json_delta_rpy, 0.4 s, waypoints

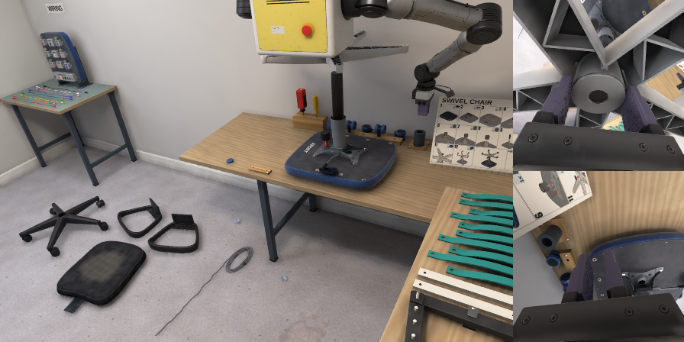R 396 -330 897, -1 0 -100, -100 -2 1, 18. L 293 35 1196, -7 1 -100, 50 -86 -5, 65. Base. Camera -1225 -672 1640, 67 53 -52, 55 -82 -14

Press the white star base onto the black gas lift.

{"right": {"position": {"x": 0.4, "y": 0.3, "z": 1.0}}, "left": {"position": {"x": -27.0, "y": -33.9, "z": -19.3}, "rotation": {"roll": -0.8, "pitch": -4.0, "yaw": -11.8}, "grip": 0.59}, "base": {"forward": -0.1, "left": 0.2, "turn_left": 0.0}}
